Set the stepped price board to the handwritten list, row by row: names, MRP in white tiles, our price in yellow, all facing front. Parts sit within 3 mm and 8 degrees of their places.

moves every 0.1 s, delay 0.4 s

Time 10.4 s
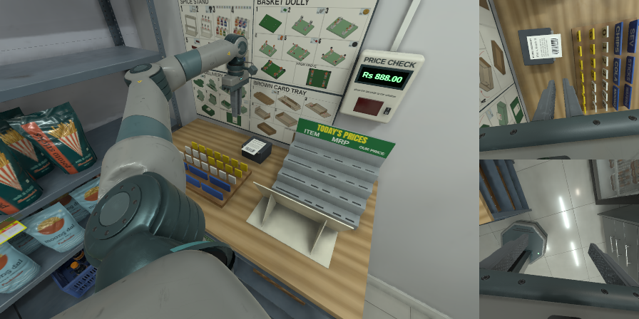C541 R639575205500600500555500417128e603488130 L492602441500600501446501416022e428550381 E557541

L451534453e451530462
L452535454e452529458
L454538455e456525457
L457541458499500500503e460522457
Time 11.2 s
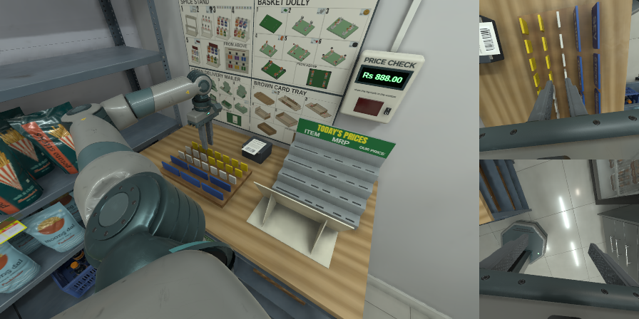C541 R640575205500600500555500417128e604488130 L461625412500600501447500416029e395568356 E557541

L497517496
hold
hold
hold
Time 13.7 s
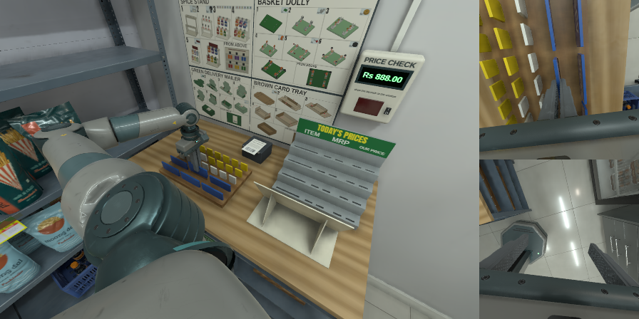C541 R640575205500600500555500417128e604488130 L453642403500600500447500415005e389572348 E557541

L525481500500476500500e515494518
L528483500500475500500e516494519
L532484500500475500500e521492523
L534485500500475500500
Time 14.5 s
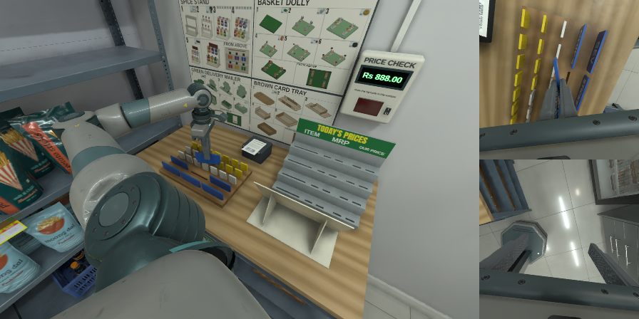C541 R640575205500600500555500417128e604488130 L469628404499600500490500401005e397567359 E557541

L533489500500475500500
L533489500500475500500
L533489500501475500500
L533489500501475499500
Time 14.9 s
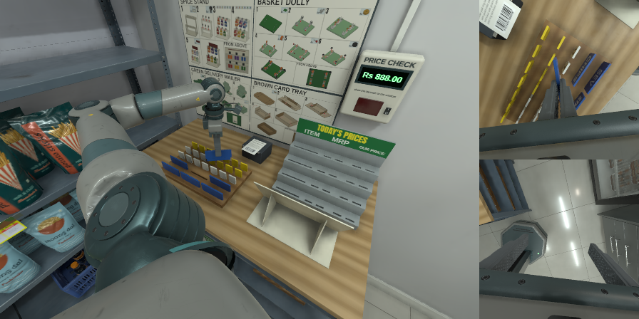C541 R640575205500600500555500417128e604488130 L480624405500600500518500402005e404563366 E557541

L533489500501475499500
L533489500500474499500
L532489500500474500500
L533489500500475500500
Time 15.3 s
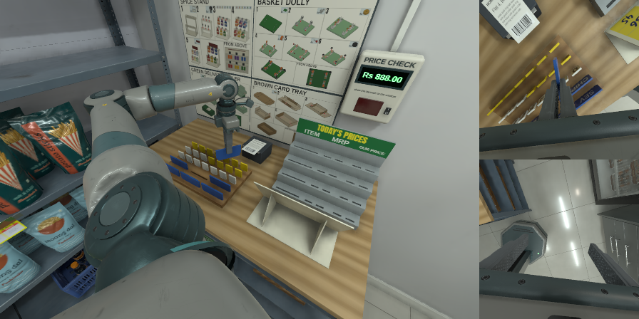C541 R640575205500600500555500417128e604488130 L491621406500600500545500411005e412558372 E557541

L533489501500475500500
L533489501500475500500
L533489500500475500500e532485513
L532489500501475500500e531483512
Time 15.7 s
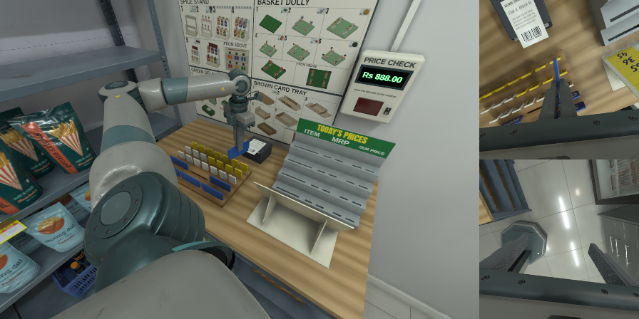C541 R640575205500600500555500417128e603488130 L501618406500600500569500427005e421554378 E557541

L532489500501475500500
L532489500501474499500
L532489500500474499500
L533489500500474499500
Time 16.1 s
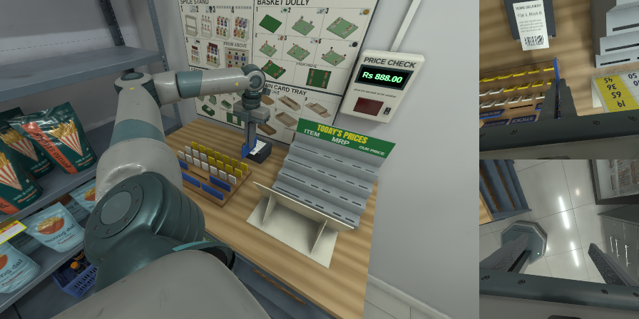C541 R640575205500600500555500417128e603488130 L512615407500600500586500450005e431550382 E557541

L533489501500475500500
L533489501500475500500
L533489500500475500500
L532489500501475500500
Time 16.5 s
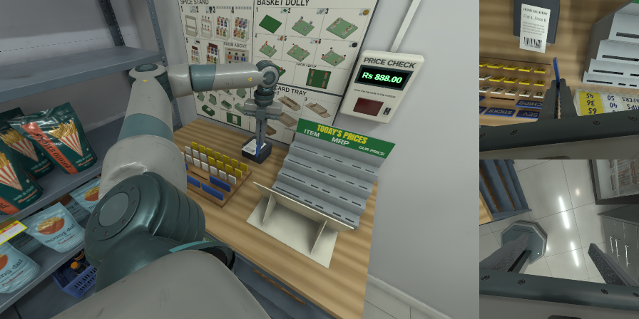C541 R639576205500600500555500417128e603488130 L523612407500600500597500477005e440545385 E557541

L532489500501475500500e534487504
L532489500501475500500e534486503
L532489500500474499500e534485502
L533489500500475499500e534486501
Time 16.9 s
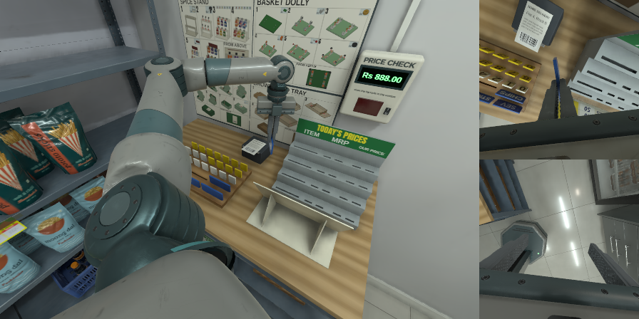C541 R639576205500600500555500417128e603488130 L534609408500600500600500505005e451542387 E557541

L536489501500475499500e539489501
L538489501501475500500e542490500
L539490501501475500500e544491499
L537491500501475500500e540490497
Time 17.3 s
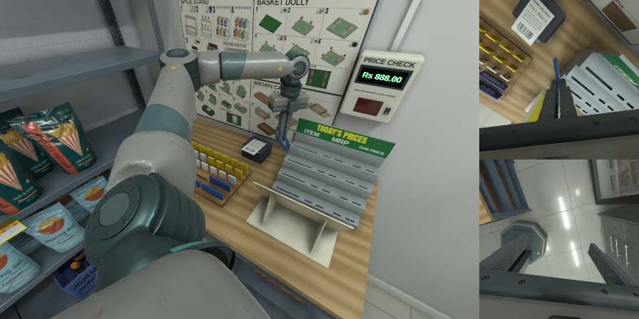C541 R639576205500600500555500417128e603488130 L544605408500600500594500534005e461537388 E557541

L533494500500475499500
L529496500500475499500
L524499501500475499500
L520503500500477500500
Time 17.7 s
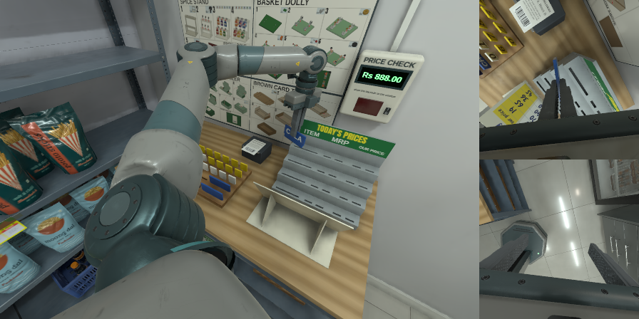C541 R639576205500600500555500417128e603488130 L557602409500600500581500559005e474534388 E557541

L516511500501482500500
L512518500501489500500
L507522500
L503521500
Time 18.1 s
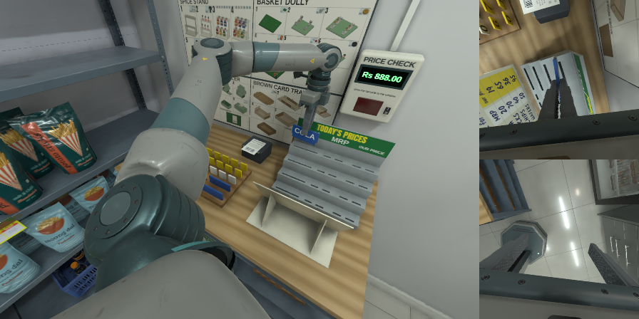C541 R639575205500600500555500417128e603488130 L566602410500600500562500579005e483532387 E557541

L500514499
L499507499
hold
hold
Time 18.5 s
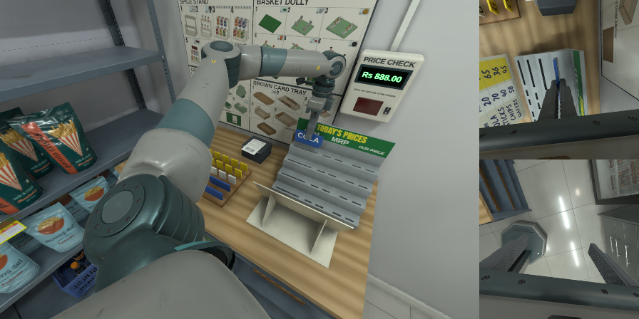C541 R639575205500600500555500417128e603488130 L569609410500600501554500584005e486535388 E557541

hold
hold
hold
L499499500
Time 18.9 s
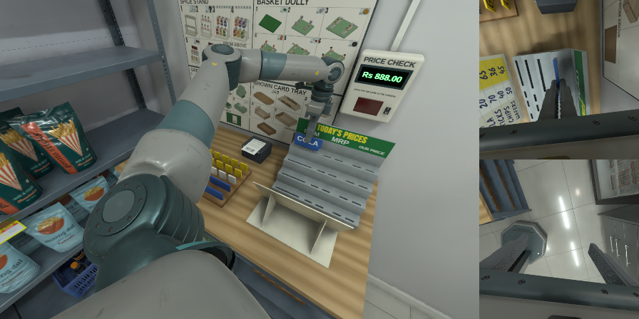C541 R639575205500600500555500417128e603488130 L569611410500600501554500584005e486536388 E557541

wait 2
L499500500
L498502499
L498504498
L498505498
L499505499
L499505499
L499505499
